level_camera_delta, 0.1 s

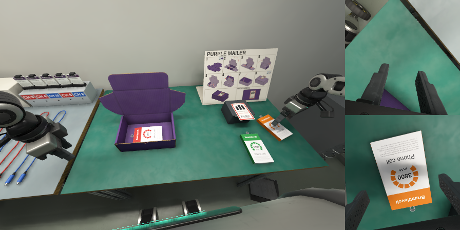R 542 452 353, 0 100 0, -91 0 -41, 103. L -357 383 162, -1 100 0, -63 0 78, 40. Base. Head -9 50. Camera 525, 0 76 64, 100 0 0

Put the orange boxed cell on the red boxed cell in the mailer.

R499500500500501500500 L500500500
